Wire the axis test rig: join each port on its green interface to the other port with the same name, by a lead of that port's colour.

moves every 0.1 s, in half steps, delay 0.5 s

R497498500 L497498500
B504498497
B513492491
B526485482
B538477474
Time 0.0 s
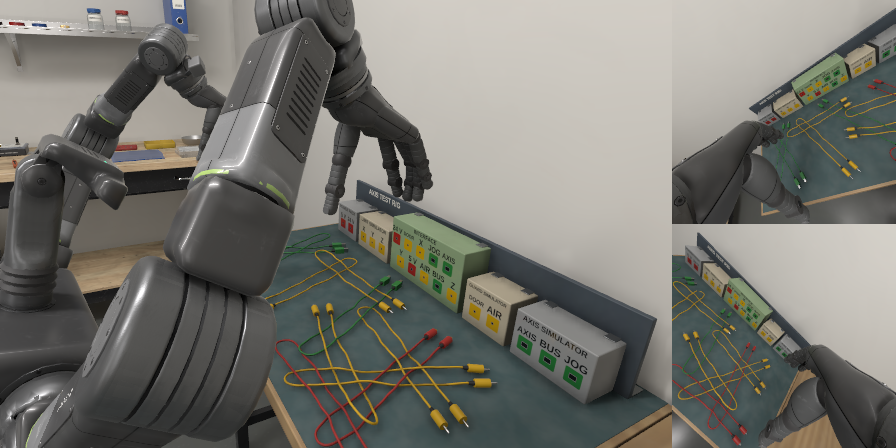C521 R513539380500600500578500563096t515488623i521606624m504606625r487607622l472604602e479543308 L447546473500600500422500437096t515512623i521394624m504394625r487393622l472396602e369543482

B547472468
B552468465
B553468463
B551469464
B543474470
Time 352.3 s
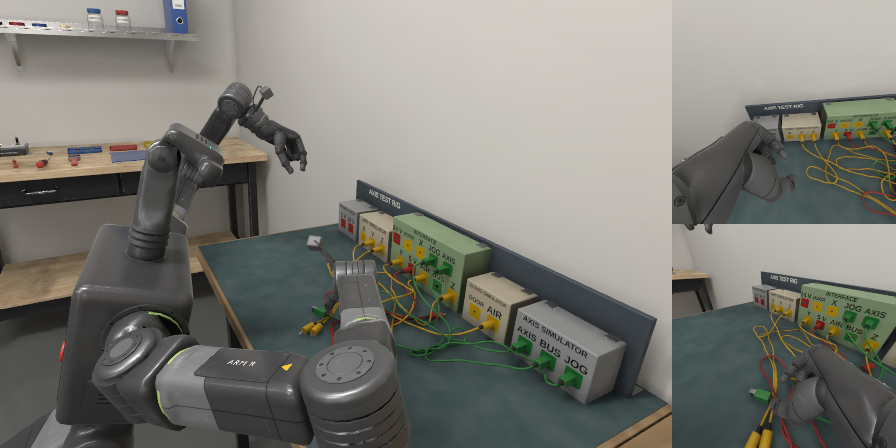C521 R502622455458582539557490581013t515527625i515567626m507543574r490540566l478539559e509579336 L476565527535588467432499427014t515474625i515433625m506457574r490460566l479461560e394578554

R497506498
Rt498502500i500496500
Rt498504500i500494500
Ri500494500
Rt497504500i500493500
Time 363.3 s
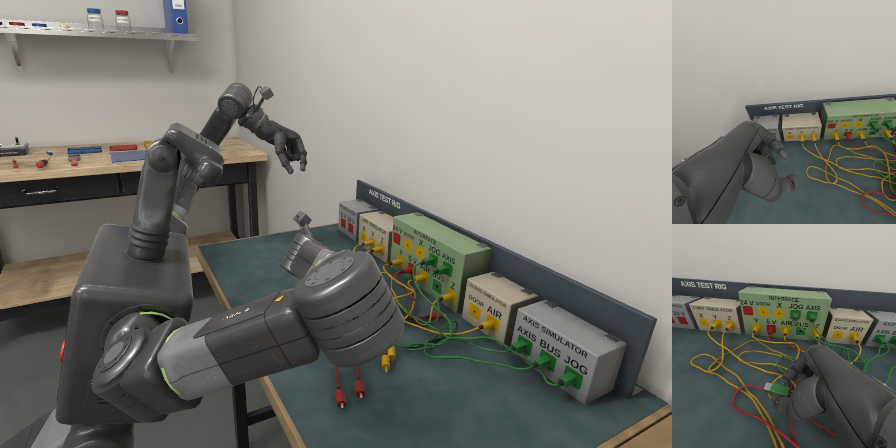C521 R511616461495582557597490522004t517533624i516558625m507545563r490543556l478541551e507561354 L476565527535588467432499427014t515474625i515433625m506457574r490460566l479461560e394578554

R556514513499578502500t502514495i502486494
R563516520500576500500t502513496i502486495
R570516531500576500500t501508497i501492497m500500499
R573514536500556500500t500507498i500493498e498568597
R578510540500530500500t501509497i501491497e507578566
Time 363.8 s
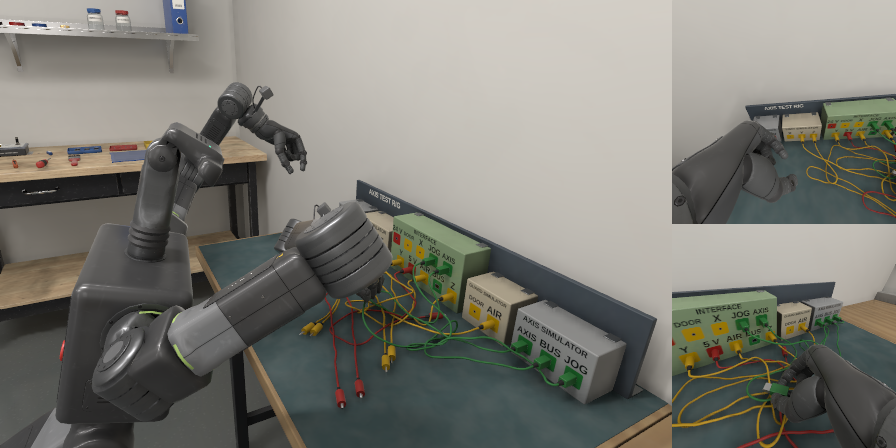C521 R523617462527582551593490466003t517533624i517557625m507545563r490543556l478541551e506555377 L476565527535588467432499427014t515474625i515433625m506457574r490460566l479461560e394578554

R572508531501512498500t501512497i502489496e512572537
R557504524t501513496i502487495e506554528
R535498514t498514495i502484494e501528518
Rt499516495i503483494e502518507
Rt499514496i503485495
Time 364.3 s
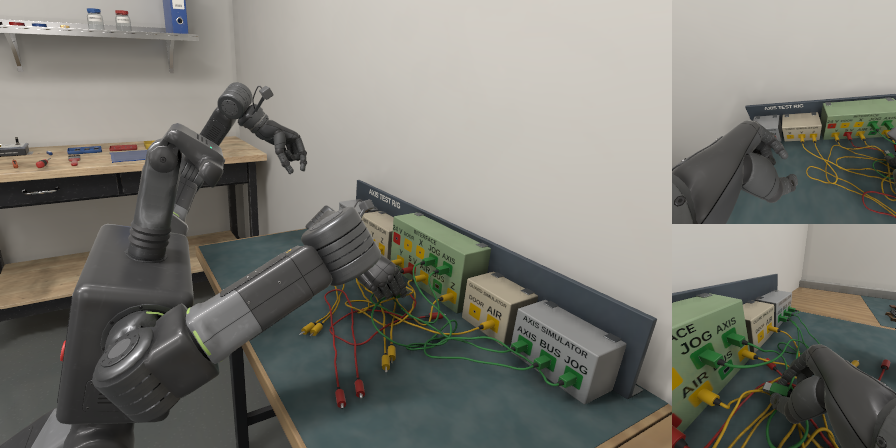C521 R541621468552583522551490415004t518532624i516558625m507545562r490543556l478541551e505567403 L476565527535588467432499427014t515474625i515433625m506457574r490460566l479461560e394578554

Rt499509498i502490497
Rt499507498i500491497m500500501
hold
Ri501491497
hold
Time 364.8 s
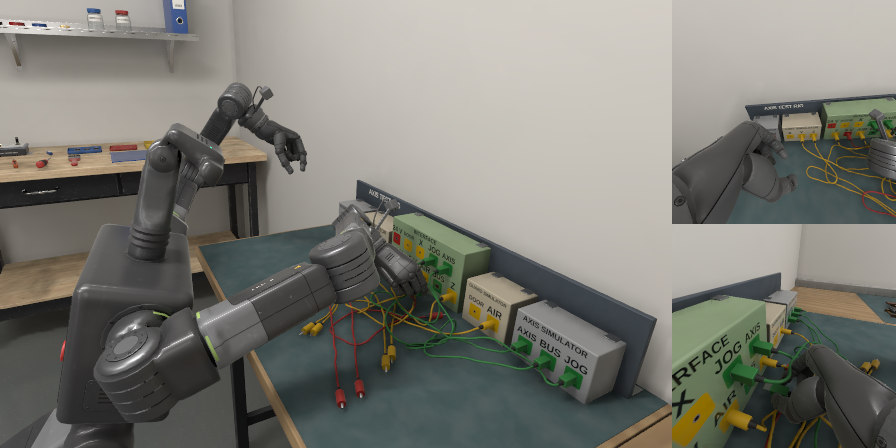C521 R553623473553582519546490412003t517533624i516557625m507545562r490543556l478541551e507579409 L476565527535588467432499427014t515474625i515433625m506457574r490460566l479461560e394578554

hold
hold
hold
R506496502504504501500
R514496505507508500500
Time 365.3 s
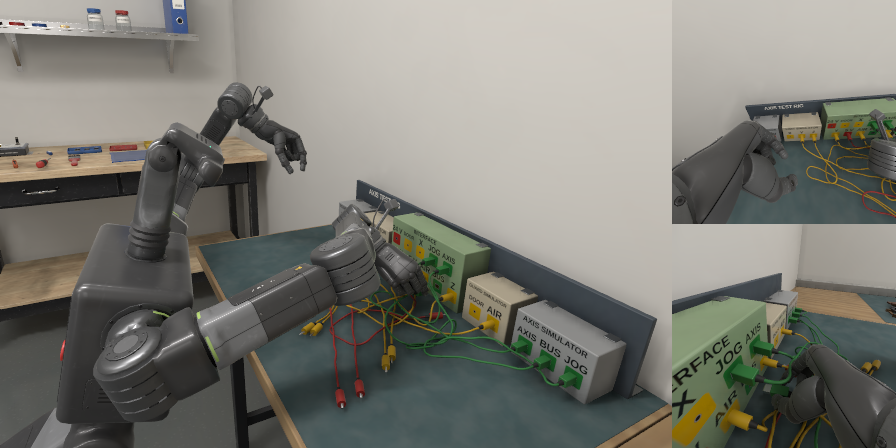C521 R553623473554582519547490412004t515532624i516558626m507545563r490543556l478541551e507579409 L476565527535588467432499427014t515474625i515433625m506457574r490460566l479461560e394578554

R517496508510510500500e498522516
R515498507510508500500e501524516
R509498505507506500500e500520510
Rt501510498i502489497e498508506
R500496497t501512497i502488496
Rt501513496i503486495
Rt501512497i502487496
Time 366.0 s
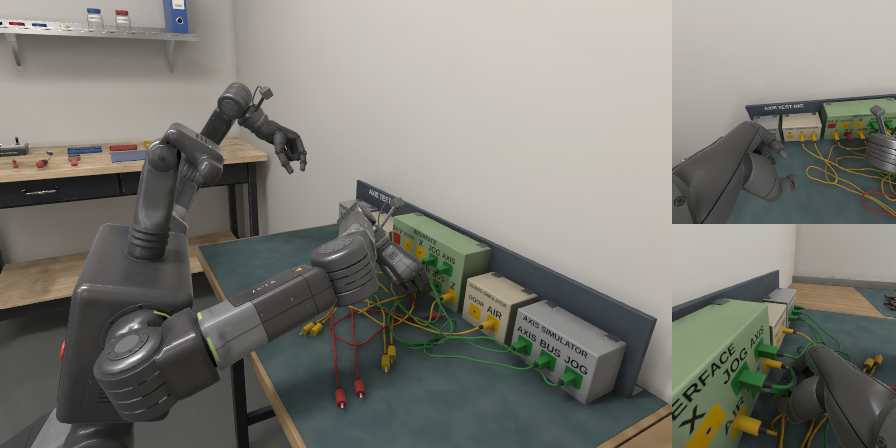C521 R555623474554582520543494410004t515532624i516558626m507545563r490543556l478541551e507580410 L476565527535588467432499427014t515474625i515433625m506457574r490460566l479461560e394578554

Rt500509498i501491497
Rt500510497i501489496
Rt500509498i501490497
hold
hold
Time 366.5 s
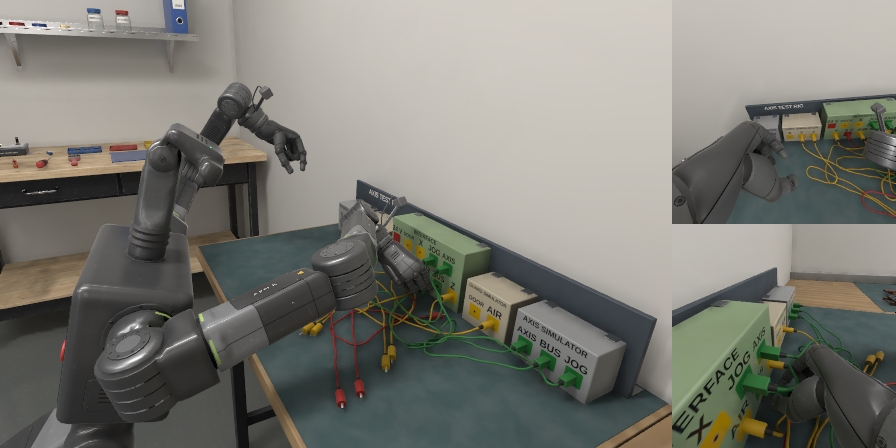C521 R557623475555581521540497409004t515532624i516557626m507545563r490543556l478541551e507583411 L476565527535588467432499427014t515474625i515433625m506457574r490460566l479461560e394578554

R500498500500504500500
R502498501500506500500e494514518
R503498502500506500500t501511497i502488496e494518518
R506498502t501513496i502487495e496516512
R507498500t501515496i502485495e497512510
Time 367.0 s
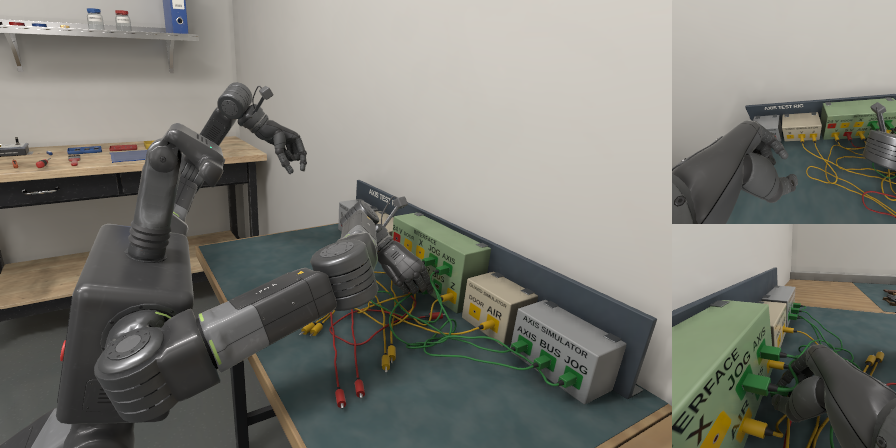C521 R557623475555581521540497409004t515532625i516557626m507545563r490543556l478541551e507583411 L476565527535588467432499427014t515474625i515433625m506457574r490460566l479461560e394578554

R507498500t502516495i503484494
R506498499t502518494i503482493
R504496501t502519493i504480492
hold
R504498501
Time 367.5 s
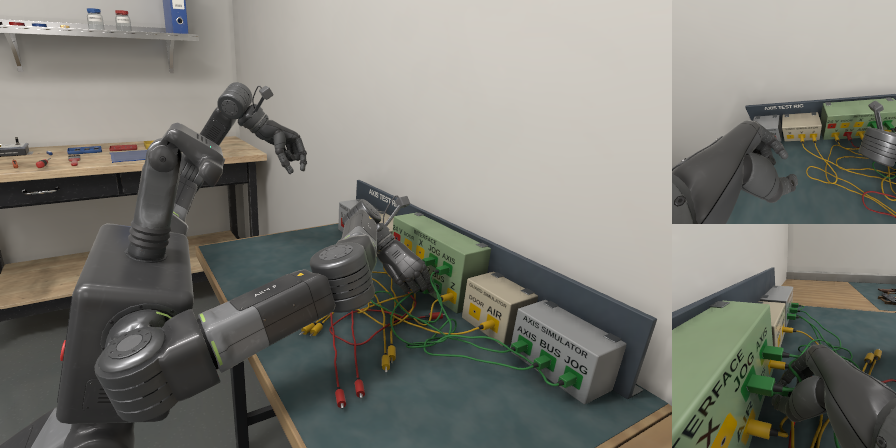C521 R558623476555581519537497407004t515532625i516557626m507545563r490543556l478541551e506585414 L476565527535588467432499427014t515474625i515433625m506457574r490460566l479461560e394578554

hold
hold
hold
hold
hold
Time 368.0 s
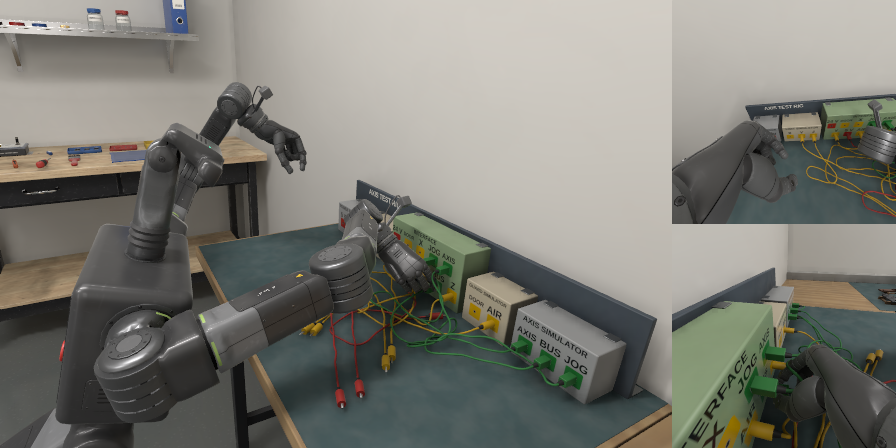C521 R558623476555581519537497407002t514534624i523557627m507545563r490543556l478541551e506586414 L476565527535588467432499427014t515474625i515433625m506457574r490460566l479461560e394578554

R498498499
R495496496
R494496495499504502500
R494496495499510502500
R494496498500516500500
R494498501500518500500t506511498i494487495
Rt506506499i494491497
hold
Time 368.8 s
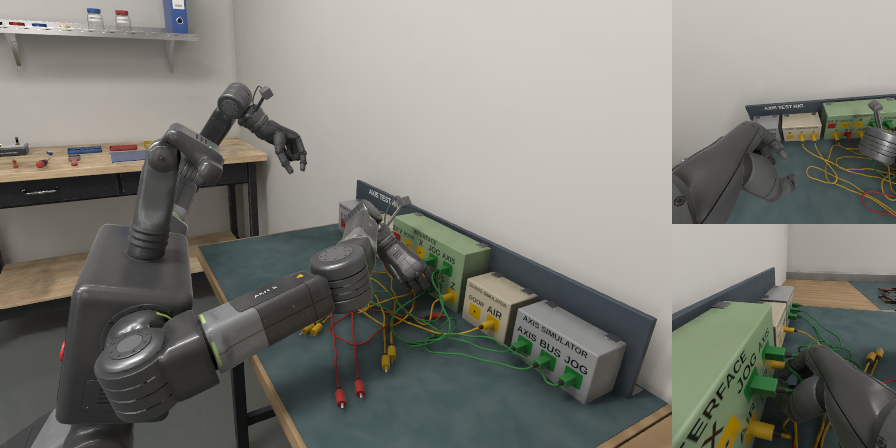C521 R558623476556581520537497407000t511536623i524556626m507545563r490543556l478541551e506586414 L476565527535588467432499427014t515474625i515433625m506457574r490460566l479461560e394578554

Rt505510498i500488496
hold
hold
hold
hold
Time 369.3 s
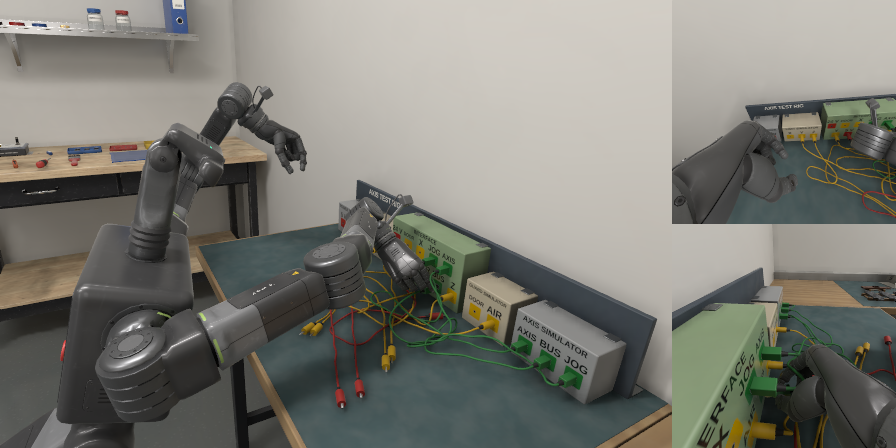C521 R557623476557581513526497404003t511534624i518557627m507545563r490543556l478541551e503587419 L476565527535588467432499427014t515474625i515433625m506457574r490460566l479461560e394578554

R498496499
R497496500
R499496502
R500498500500502500500
R503498500
R504498501
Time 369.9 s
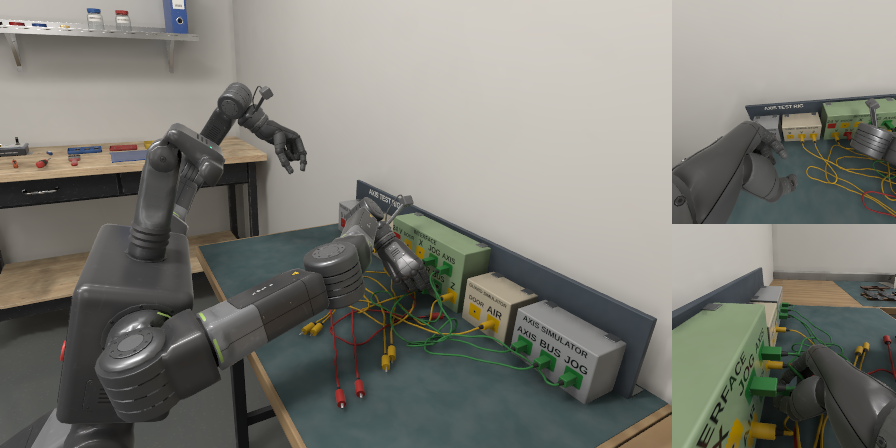C521 R558623476557581513526497404004t513533625i516557627m507545563r490543556l478541551e503587419 L476565527535588467432499427014t515474625i515433625m506457574r490460566l479461560e394578554

R504498501
R504498501
Rt504513496i502486495
Rt504514496i502484495
Rt505516496i503482494
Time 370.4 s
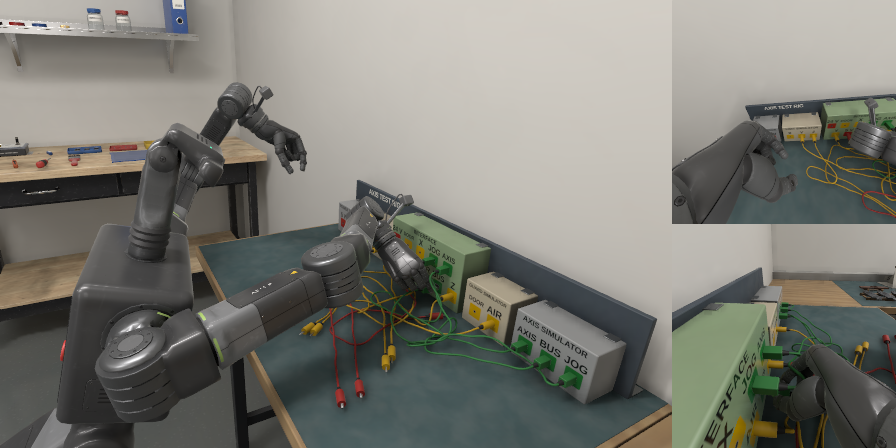C521 R558623477557581512525497403004t513533625i516557627m507545563r490543556l478541551e502587421 L476565527535588467432499427014t515474625i515433625m506457574r490460566l479461560e394578554

Rt505517495i504480493
Rt505518494i504478492
Rt505519494i503476491
hold
hold
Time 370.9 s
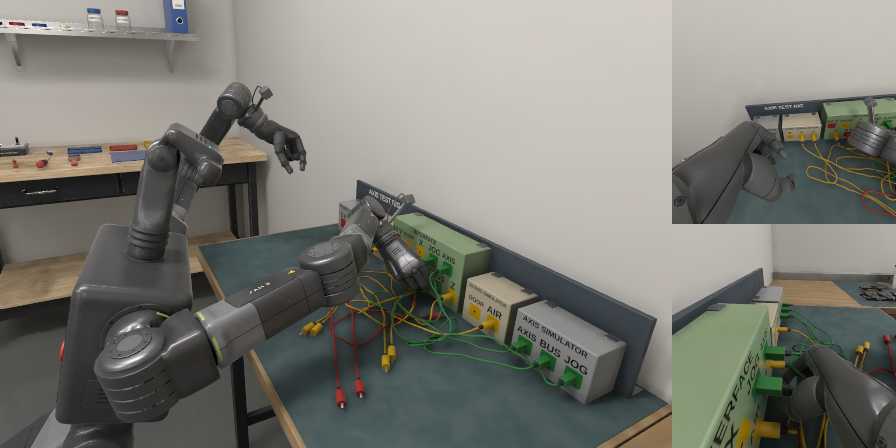C521 R558622477557581512525497403003t512534624i516558627m507545563r490543556l478541551e501588422 L476565527535588467432499427014t515474625i515433625m506457574r490460566l479461560e394578554

hold
R496498495
R489498491501500498500
R481498488505500494500
R477498484508500486500t506516496i503482494
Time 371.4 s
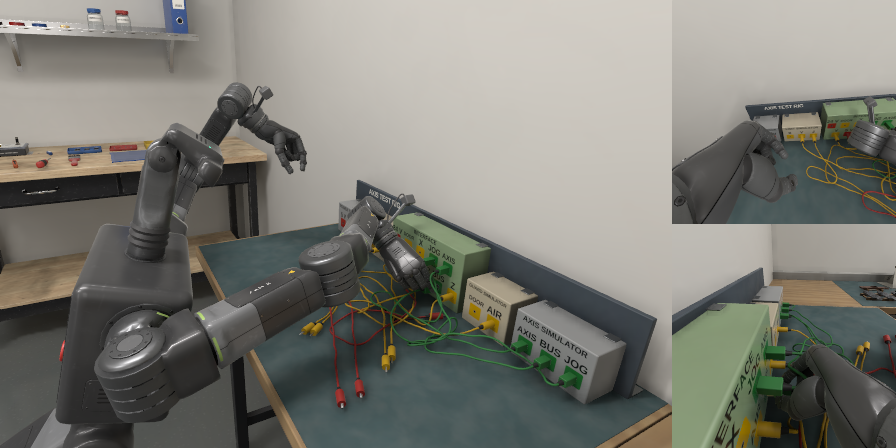C521 R559622477557581512525497403002t510535624i515558627m507545563r490543556l478541551e501588422 L476565527535588467432499427014t515474625i515433625m506457574r490460566l479461560e394578554

R478498483510500480500t505511497i502486496
R481500485510500480500t505512497e517498475
R488500493508500486500e507496485
hold
hold
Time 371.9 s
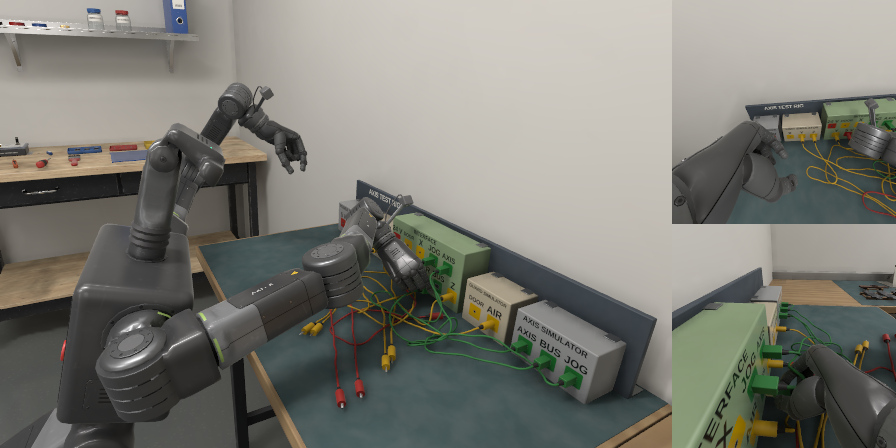C521 R557623477558580513525497403003t510534625i516557627m507545563r490543556l478541551e503587420 L476565527535588467432499427014t515474625i515433625m506457574r490460566l479461560e394578554

hold
hold
hold
hold
R504494498498498509500
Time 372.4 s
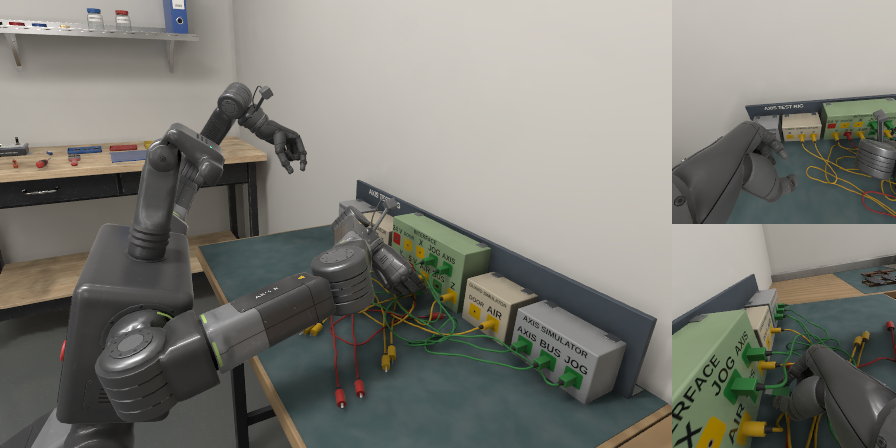C521 R554622475568571518526501403004t512532625i516556627m507545563r490543556l478541551e506587414 L476565527535588467432499427014t515474625i515433625m506457574r490460566l479461560e394578554

R508492499496496515500
R513490500495494519500
R510490500494494518500
R510490500494494518500
R509492502494494518500
hold
R503496500499498504500
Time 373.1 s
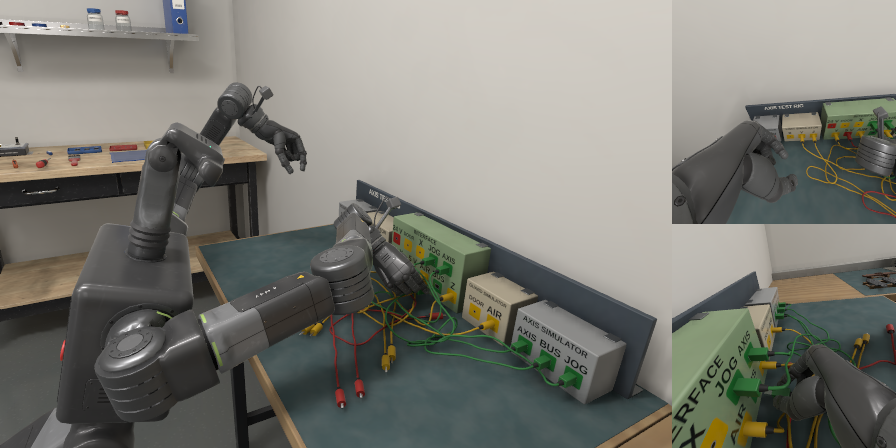C521 R554622475565573518526501403004t512532625i516556627m507545563r490543556l478541551e506586414 L476565527535588467432499427014t515474625i515433625m506457574r490460566l479461560e394578554

R500498497
hold
hold
hold
hold
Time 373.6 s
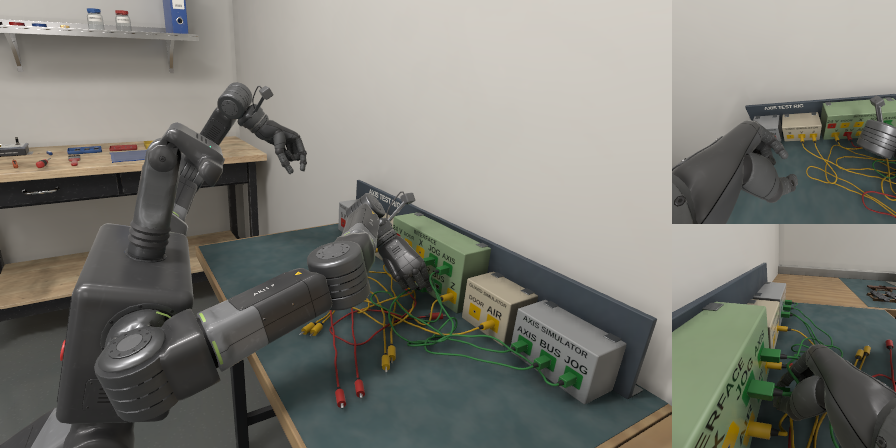C521 R557621476552584517531500405004t512532625i516556627m507545563r490543556l478541551e505585416 L476565527535588467432499427014t515474625i515433625m506457574r490460566l479461560e394578554

R501498498
R506498499
R507498500
R504496501
R504496501
R504498501
R506498502
R504498501
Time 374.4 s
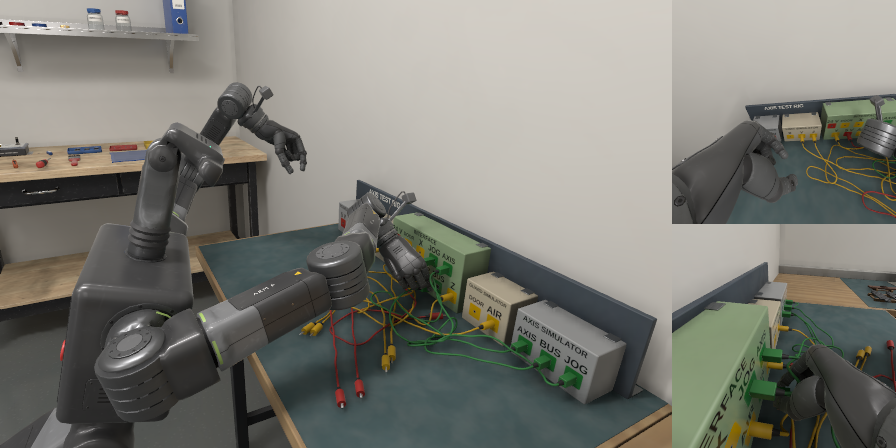C521 R557621476552584517531501405004t512532625i516556627m507545563r490543556l478541551e504585417 L476565527535588467432499427014t515474625i515433625m506457574r490460566l479461560e394578554

hold
Rt504516496i502485495
Rt504518495i503483494
R501498498t504520494i503481493
Rt505521493i504479492
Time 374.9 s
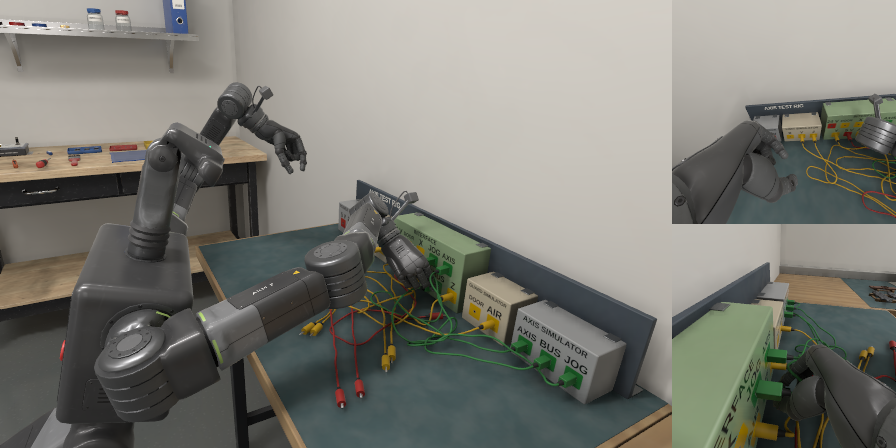C521 R559621477552584517531500405004t512532625i516556627m507545563r490543556l478541551e503586418 L476565527535588467432499427014t515474625i515433625m506457574r490460566l479461560e394578554

Rt505523493i504478492
Rt505523492i504477491
hold
hold
hold
R503500500501500498500t505523492i502475490
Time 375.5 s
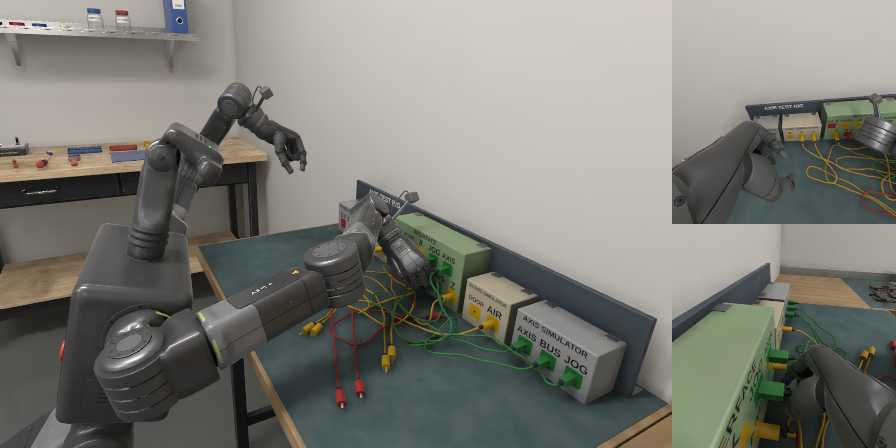C521 R559621477552584517531500405003t511533625i516556627m507545563r490543556l478541551e503586418 L476565527535588467432499427014t515474625i515433625m506457574r490460566l479461560e394578554

R503500500504500495500i503475490
R504500501506500492500
R506500502505500491500
R506502502503500492500
R506502502504500495500
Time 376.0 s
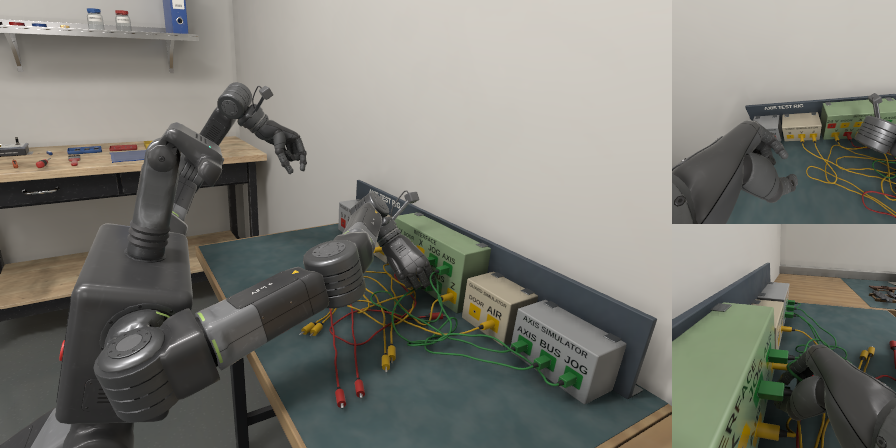C521 R559621477552584517531500405003t512534625i518557627m507545563r490543556l478541551e503586419 L476565527535588467432499427014t515474625i515433625m506457574r490460566l479461560e394578554

R507500500502500497500
hold
hold
hold
hold
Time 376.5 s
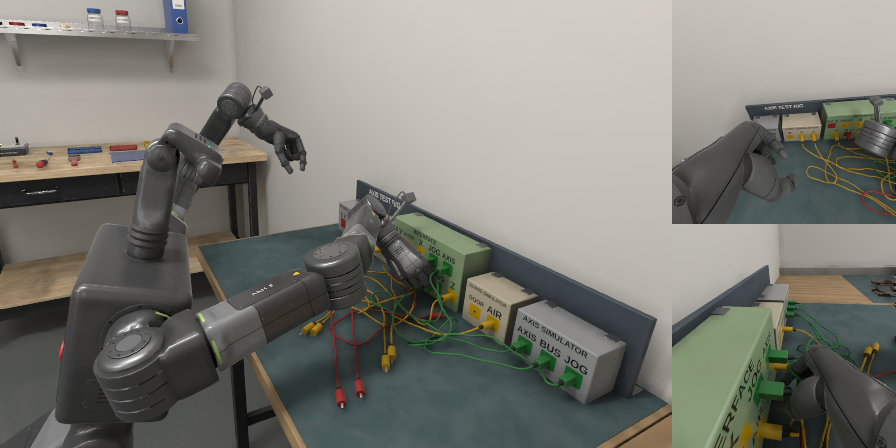C521 R560621477557580519530502405003t510534625i516557627m507545563r490543556l478541551e504586418 L476565527535588467432499427014t515474625i515433625m506457574r490460566l479461560e394578554

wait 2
R501500498t506521493i504477491
R497500498t506510497i502490496m500499505r500498503l500500502
Rt505498499i500503498m500498510r500497507l501498507
R498498496t504494499i499508498m500499508r500498509l500499505
Rt503494500i498508498l500499503
R495496494i498508499m499500504l500500502
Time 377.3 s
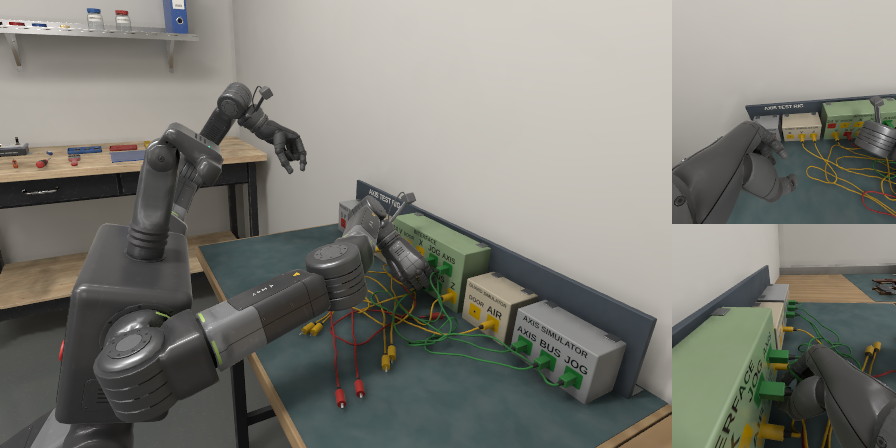C521 R560621477558579520530502405003t510534625i516557627m507546563r490543556l478541551e504587417 L476565527535588467432499427014t515474625i515433625m506457574r490460566l479461560e394578554

R487502487m499500505
R476506482500498500500t500504500i500501500m500499504r500500501l501499502
R471508478496488505500t500506500i500499501m500500501e520494467
R473506479494478508500t500506500m500500499e522488459
R484502485495480506500t500505500i500497501
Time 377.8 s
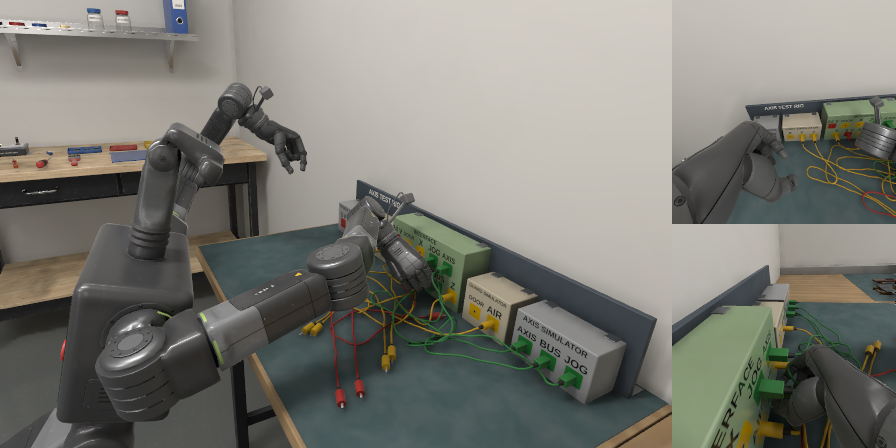C521 R560621478558579520531502405011t515528624i515564625m507544571r490540565l478540557e505587417 L476565528535588467432499427014t515474625i515433625m506457574r490460566l479461560e394578554

Rt500504500i501495500
Rt500504500i501494500
R499496502t500504500i501494500
R500496500t500504500i500495500
Rt500504500i500494500
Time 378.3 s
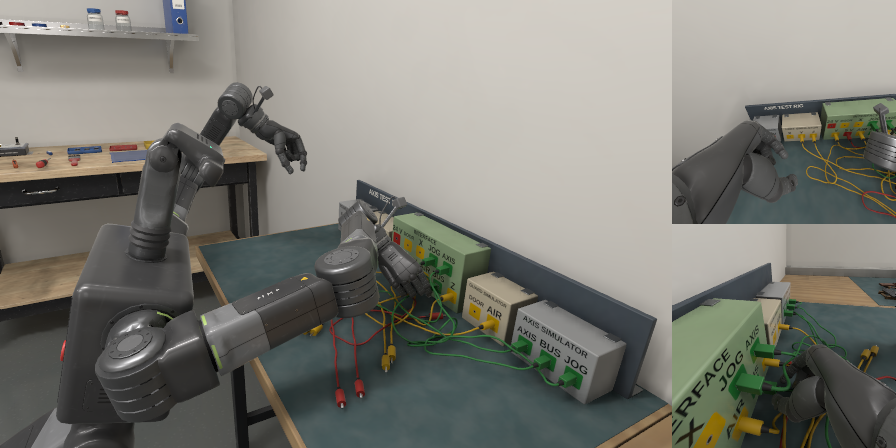C521 R554623474553581523539500408007t515533624i515566626m506544575r490540566l479539559e508585411 L476565527535588467432499427014t515474625i515433625m506457574r490460566l479461560e394578554

Rt500505500i501494500
R500498497t500504498i501495498
Rt501513496i502487495m500500497r500500497l500501498
Rt502519493i503481492
Rt502519493m500500497r500500497l501500497
